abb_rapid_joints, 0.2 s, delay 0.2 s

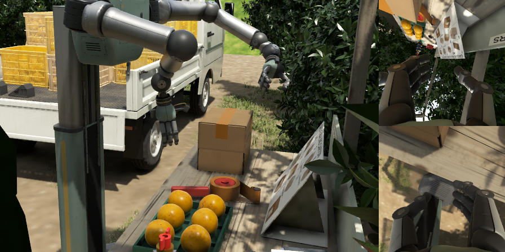R joints 79 0 -117 120 -69 -32 -94, 273 40 140, 11 11 -99, 52 -85 -4, 44, tips 0 -32 145, 23 30 147, 0 30 147, -23 30 147. L joints 96 62 -121 81 -11 48 -13, 637 276 345, 26 -84 -47, 91 38 -17, 50, tips 0 35 145, 23 -33 147, 0 -33 147, -23 -33 146. Torso joints 864. Base. Camera 918 -1501 683, -33 90 -28, 94 35 3
T_ROB_R: MoveAbsJ [78.6,-0.4,-117.4,119.9,-68.7,-32.2,-93.5], vmax, fine, tool0;
T_ROB_R: g_MoveTo 44.1;
T_ROB_R: Set_thumb [0.0,-32.0,145.4];
T_ROB_R: Set_index [23.0,30.2,146.8];
T_ROB_R: Set_middle [0.0,29.8,146.7];
T_ROB_R: Set_ring [-23.0,30.1,146.9];
T_ROB_L: MoveAbsJ [95.7,62.2,-121.2,81.5,-10.8,48.2,-13.5], vmax, fine, tool0;
T_ROB_L: g_MoveTo 50.1;
T_ROB_L: Set_thumb [0.0,34.9,144.8];
T_ROB_L: Set_index [23.0,-32.7,146.6];
T_ROB_L: Set_middle [0.0,-32.9,146.6];
T_ROB_L: Set_ring [-23.0,-33.3,146.4];
Set_torso [864.1];
Set_base [0.0,0.0,0.0];

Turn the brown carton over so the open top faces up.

T_ROB_R: MoveAbsJ [78.6,-0.2,-117.4,120.1,-68.6,-32.3,-93.6], vmax, fine, tool0;
T_ROB_R: g_MoveTo 44.2;
T_ROB_R: Set_thumb [0.0,-31.8,145.2];
T_ROB_R: Set_index [23.0,30.1,146.7];
T_ROB_R: Set_middle [0.0,29.7,146.6];
T_ROB_R: Set_ring [-23.0,30.2,146.8];
T_ROB_L: MoveAbsJ [95.7,62.1,-121.2,81.6,-10.8,48.0,-13.4], vmax, fine, tool0;
T_ROB_L: g_MoveTo 50.2;
T_ROB_L: Set_thumb [0.0,35.4,145.1];
T_ROB_L: Set_index [23.0,-32.1,146.6];
T_ROB_L: Set_middle [0.0,-32.4,146.9];
T_ROB_L: Set_ring [-23.0,-33.4,146.4];
Set_base [-8.6,107.7,1.4];
